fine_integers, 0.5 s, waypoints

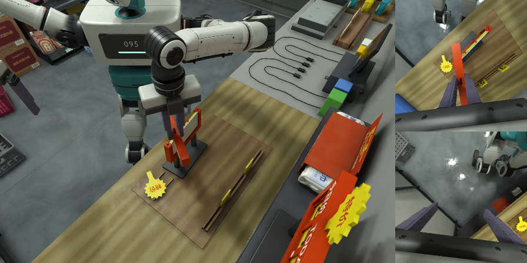R 382 -335 260, 0 0 -100, 0 100 0, 128. L 483 164 282, 0 0 -100, -34 94 0, 19. Base. Camera 868 224 796, -60 0 -80, 0 100 0
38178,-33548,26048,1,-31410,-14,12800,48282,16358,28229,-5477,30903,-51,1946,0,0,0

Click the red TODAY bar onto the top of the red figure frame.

38155,-33541,26047,1,-31416,-7,12800,40374,17703,27580,5956,30908,-46,21,-3,1,0
